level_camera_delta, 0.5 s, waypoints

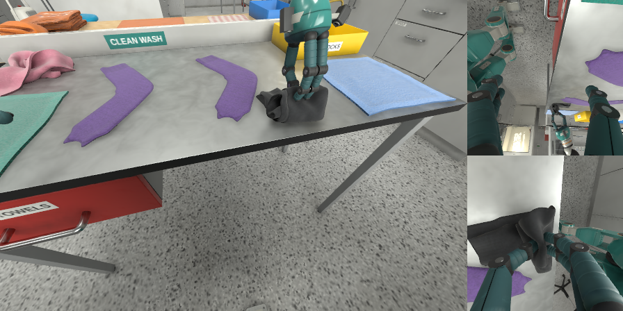R 137 170 314, 12 92 -36, 29 -38 -88, 6, tips 0 -17 146, 12 5 148, -12 6 147. L -297 130 107, 56 81 15, -26 0 97, 126, tips 0 75 145, 12 -74 147, -12 -74 147. Base. Head -15 50. Camera 1032, 0 77 64, 100 0 0

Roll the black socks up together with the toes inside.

R491514525482500494494t500515494i500487494m500489495 L500500500 B500500500 E500500
